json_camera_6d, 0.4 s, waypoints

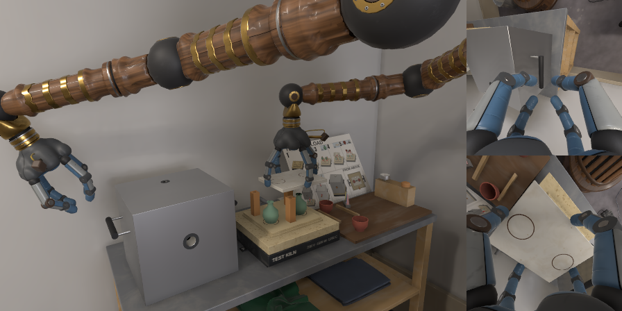R 209 74 1125, 6 97 25, -89 16 -43, 183, tips 0 -101 179, 81 0 179, 0 101 179, -82 0 179. L -407 113 838, 45 78 44, -18 56 -81, 47, tips 0 34 179, 34 0 178, 0 -34 178, -34 0 178. Base. Camera 600, -5 -97 -26
{"right": {"position": [0.209, 0.074, 1.125], "rotation": [0.459, 0.196, -0.866, -0.887, 0.163, -0.433], "gripper": 0.183, "thumb": [0.000, -0.101, 0.179], "index": [0.081, 0.000, 0.179], "middle": [0.000, 0.101, 0.179], "ring": [-0.082, 0.000, 0.179]}, "left": {"position": [-0.407, 0.113, 0.838], "rotation": [0.877, -0.281, -0.391, -0.183, 0.558, -0.810], "gripper": 0.047, "thumb": [0.000, 0.034, 0.179], "index": [0.034, 0.000, 0.178], "middle": [0.000, -0.034, 0.178], "ring": [-0.034, 0.000, 0.178]}, "base": [0.000, 0.000, 0.000]}

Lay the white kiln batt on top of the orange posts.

{"right": {"position": [0.166, 0.092, 1.117], "rotation": [0.466, 0.203, -0.861, -0.883, 0.167, -0.438], "gripper": 0.168, "thumb": [0.000, -0.071, 0.182], "index": [0.044, 0.000, 0.175], "middle": [-0.001, 0.058, 0.181], "ring": [-0.043, -0.001, 0.175]}, "left": {"position": [-0.408, 0.113, 0.838], "rotation": [0.877, -0.280, -0.391, -0.183, 0.557, -0.810], "gripper": 0.048, "thumb": [0.000, 0.034, 0.179], "index": [0.034, 0.000, 0.178], "middle": [0.000, -0.034, 0.178], "ring": [-0.034, 0.000, 0.178]}, "base": [0.000, 0.000, 0.000]}
